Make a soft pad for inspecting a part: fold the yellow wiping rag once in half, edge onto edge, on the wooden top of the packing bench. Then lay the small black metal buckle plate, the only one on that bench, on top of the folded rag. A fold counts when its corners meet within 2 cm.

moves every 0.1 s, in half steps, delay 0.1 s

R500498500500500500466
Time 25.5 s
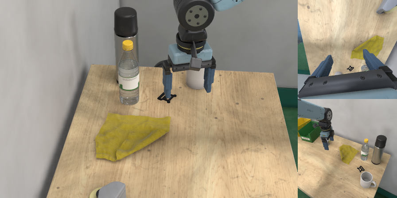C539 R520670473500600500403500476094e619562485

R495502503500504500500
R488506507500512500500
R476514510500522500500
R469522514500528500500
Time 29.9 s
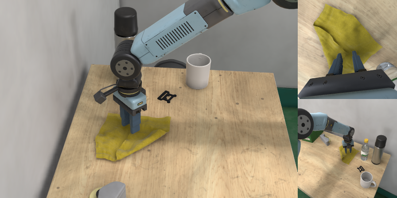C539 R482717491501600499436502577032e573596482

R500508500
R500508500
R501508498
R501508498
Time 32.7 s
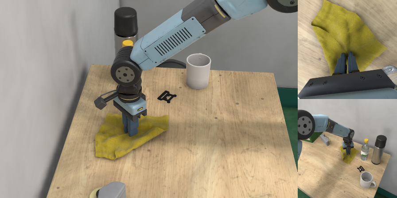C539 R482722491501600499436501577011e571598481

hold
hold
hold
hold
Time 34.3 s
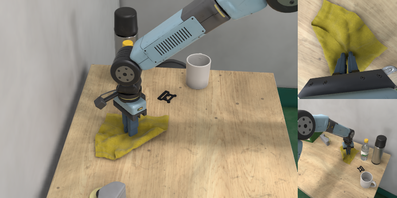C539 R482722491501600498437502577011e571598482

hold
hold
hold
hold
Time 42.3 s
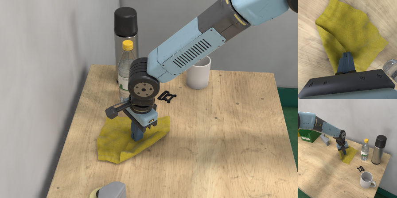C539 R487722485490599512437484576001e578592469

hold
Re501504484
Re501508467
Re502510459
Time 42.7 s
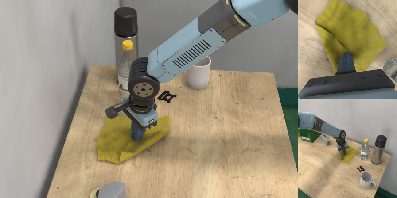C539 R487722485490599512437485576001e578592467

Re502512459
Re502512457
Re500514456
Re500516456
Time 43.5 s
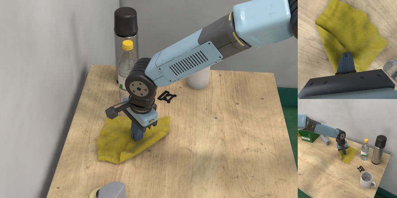C539 R487722485490599512437485576001e579598450

Re501526454
Re501526454
Re501530454
Re499532454
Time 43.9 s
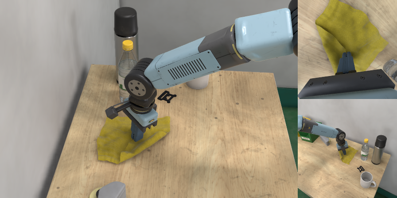C539 R487722485490599512437485576001e579603440

Re499534454
Re499538454
Re499540454
Re499544456
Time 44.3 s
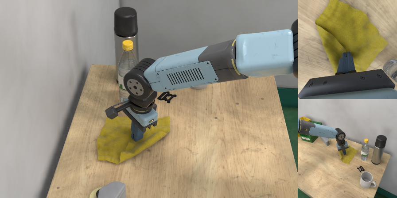C539 R487721485490599512437485576001e579613428

Re499546456
Re499550456
Re498554458
Re497556460
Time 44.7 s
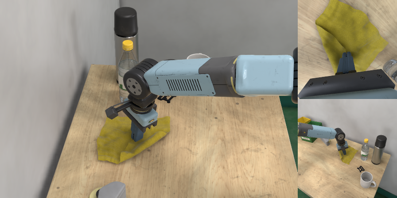C539 R487721485490599512437484576001e578623419

Re497560462
Re496562463
Re498566466
Re497568468
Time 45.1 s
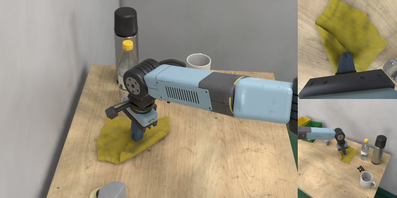C539 R487721485490599512437485576001e578632413

Re496570472
Re495572474
Re496574478
Re495576482
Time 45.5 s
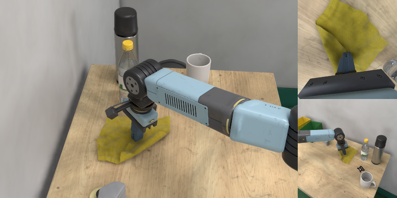C539 R487721485490599512437484576001e577651406

Re494578486
Re495580490
Re493580494
Re494580498
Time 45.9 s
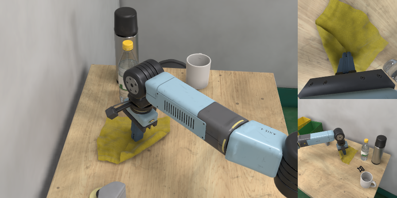C539 R487721485490599512437484576001e576663404

Re493580502
Re494580507
R502496501502500501500e496576507
R503484497508500507500e511560491
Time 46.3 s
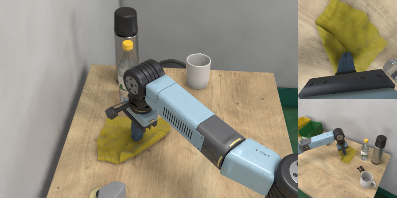C539 R487721485490599512437484576001e575680404

R506472493516500515500e528560477
R512464487521500519500e540568470
R518468482523500519500e548566466
R524470476523500519500e555560462
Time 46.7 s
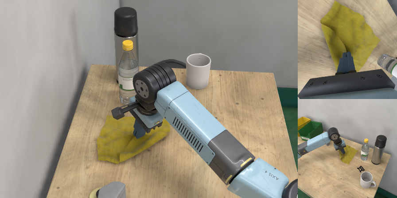C539 R489716483480595524440468573001e579694401

R527474473523500519500e558570467
R531480467524500518500e562572468
R533486466524500518500e572556461
R500498500500500500500
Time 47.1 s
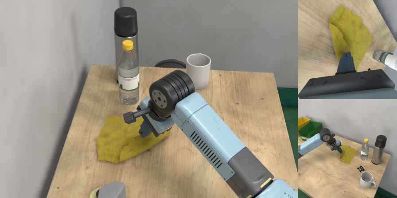C539 R492712479471589534443455569001e588704395

hold
hold
R500498500
hold
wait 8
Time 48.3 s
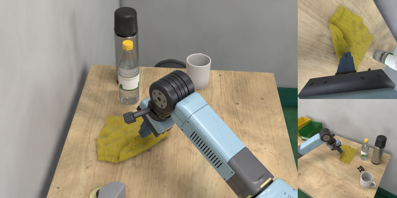C539 R493712479471589534443455569001e588704395

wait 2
R500490500493494489500
R500484500485490479500e463466525
R500480500482488476500e455460532
R500482500483488478500e460454528
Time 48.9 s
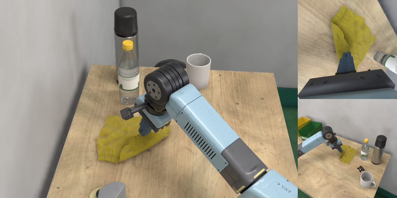C539 R492710479478594527436466569001e584699397

R500486500487490488500e476464516
hold
hold
hold
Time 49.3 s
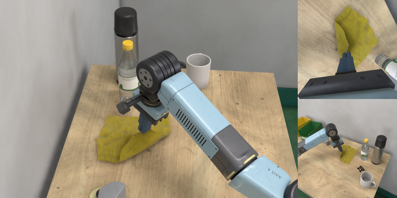C539 R492708479484597519431476568001e579693401

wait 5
R509496492488500490500
R518494482477500481500
R523494478474500476500
R527498473474500476500
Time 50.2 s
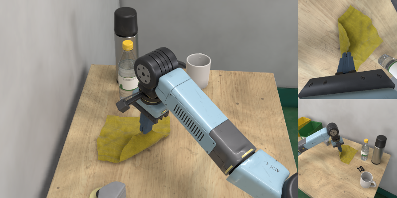C539 R494708478491599511429486569001e577688402

R529500471475500480500e491468508
R529502471480500484500e497484503
R526504474485500487500e500490500
R521504479488500490500e501490498
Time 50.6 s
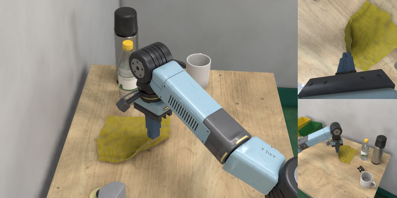C539 R500708472505600494429508570001e575681404

R512502489492500493500
R506500495497500497500
hold
hold
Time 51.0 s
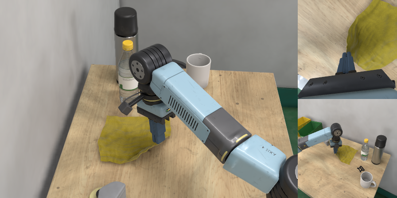C539 R503709469510599488430516569001e576679403

hold
hold
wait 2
R500498500488500490500e487454515
R500498500478500483500e476414531
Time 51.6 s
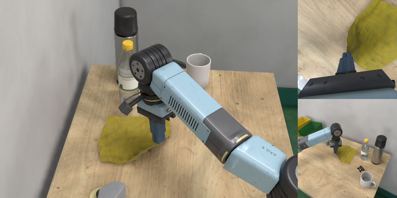C539 R503709469511599488430516569001e576679403

R499496502481500486500e479432527
Re492474512
hold
hold
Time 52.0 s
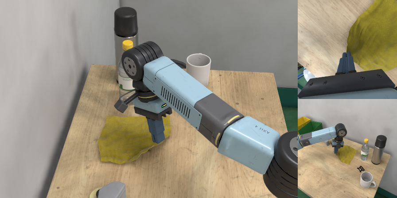C539 R503709469519596477431529567001e572667407

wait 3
Re502480501
Re506446502
Re511420505
Re512410510
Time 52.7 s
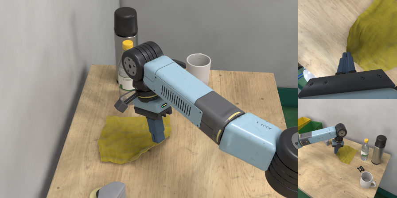C539 R503709469519596477432529567001e574657408

Re512410514
Re511412520
Re511414526
Re510416530
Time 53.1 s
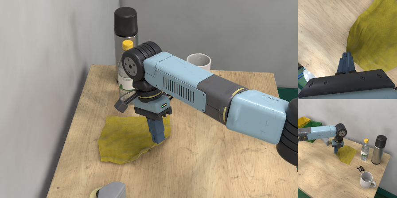C539 R503709469519596477432529567001e576643410

Re510420536
Re509422540
Re508426544
Re507430548
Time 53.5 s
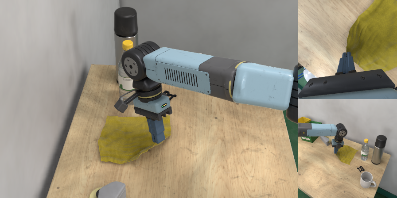C539 R503709469519596477431529567001e578626418

Re508434550
Re507438554
Re506442556
Re504448557
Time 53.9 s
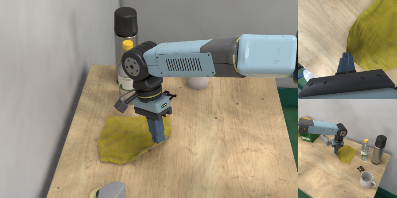C539 R503709469519596477431529567001e580609431

Re504452557
R500498500e503456559
Re503460559
Re503464561
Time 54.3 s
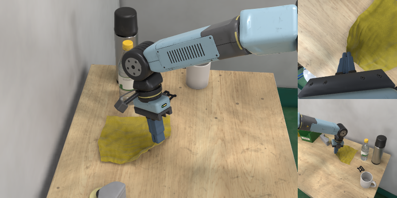C539 R503709469519596478431529567001e581599443

Re503466561
Re501470561
Re501474559
Re501478559
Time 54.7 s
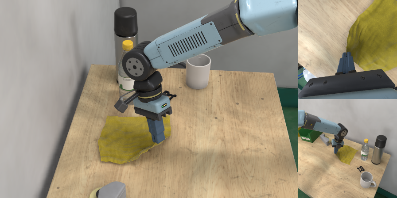C539 R503709469519596478431529567001e581594453

Re499480558
Re500488542
hold
hold
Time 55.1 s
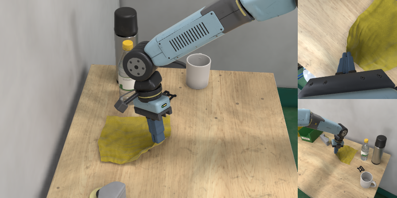C539 R503709469518596478431529567001e582590464

hold
hold
Re499498510
Re499496523
Re500494529
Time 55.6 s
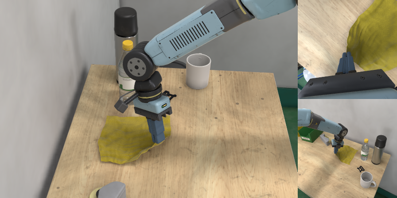C539 R503709469519596478431529567001e582589465

Re500494529
R504502493505496506500
R510510486512492514500
R516518480520490518500
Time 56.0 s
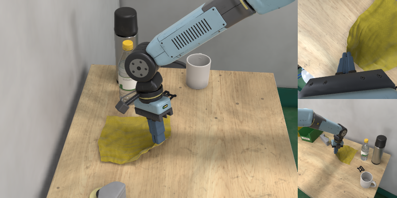C539 R503710468516597480429525566001e582588469

R516526482523488521500
R514530481523488521500
R513528485523488519500
R509524490524488518500
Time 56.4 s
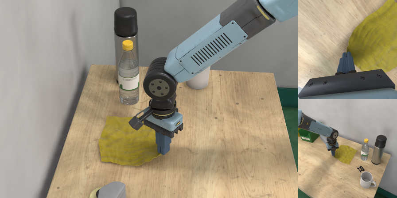C539 R507716465502600497422504562001e588585460

R507516492524488518500
R504508495517492513500
hold
hold
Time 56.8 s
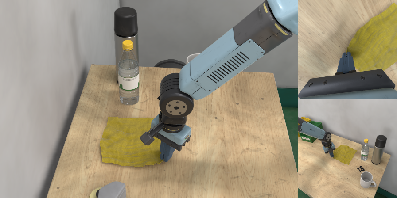C539 R508719463492599510418487556001e593585450

hold
R500498500500500500517
R502498499
R506498493e503496505
R510498488e506492508
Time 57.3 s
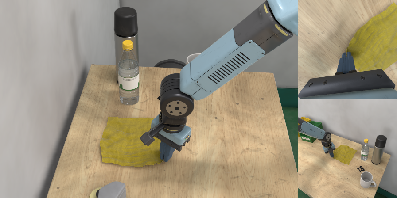C539 R508719463492599510418487556011e593584450

R514498488e508492509
R517494484e510488507
R517474486e519478520
R512450487500498500500e530470526
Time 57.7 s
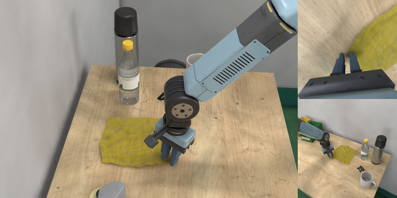C539 R511719460492599510418487556018e596581453

R496424501498492499500
R475412513497486497500
R447426532497478495500
R423450542498474493540
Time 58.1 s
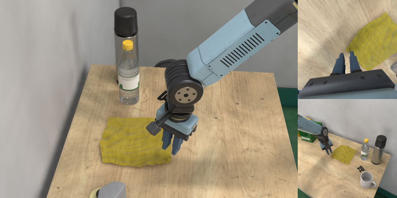C539 R508703462492599508414489550018e600576460

R410468548496472493540
R408474550495472494540
R406484549495472494536
R405492547495472494500
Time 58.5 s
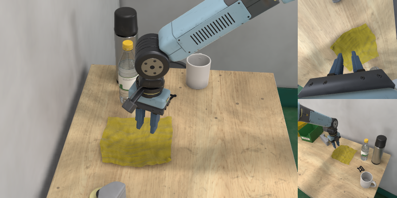C539 R492697470495600505406494534033e590581467

R405502547495472494500
R407508545495474496500
R417510540497476497500
R434508533497482497500
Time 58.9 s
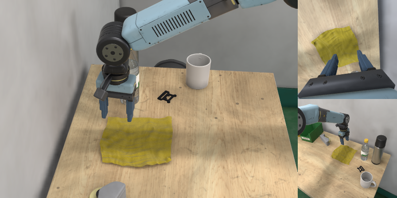C539 R472697480499600501401499515060e575594476

R464504516499490498500
R488500505500496500500
R499496498
hold
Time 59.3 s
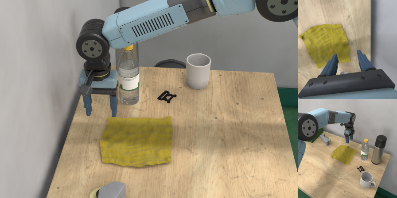C539 R463699485501600500400501506060e567603480

R500502500500500500470
R499520496501498498500
R498544493499494496500
R498566493499490496500
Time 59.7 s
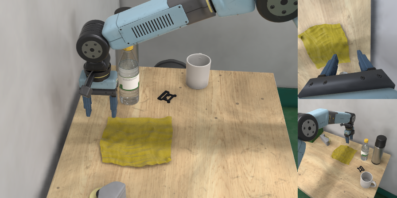C539 R463702484502600500400502504053e566605480

R499576496499490496500
R500566494501492496500
R499550496
R499524498
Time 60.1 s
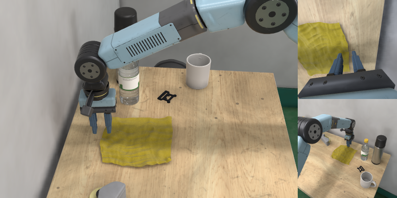C539 R463715483505600500400505499030e562611480

hold
R501496498
hold
hold
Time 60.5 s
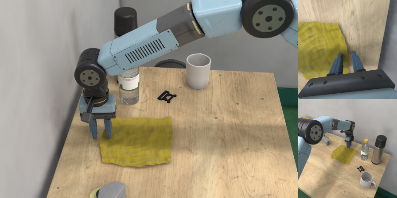C539 R462719483505600500400505498030e561613480

hold
R500500500
R500504500
R500506500
R500508500
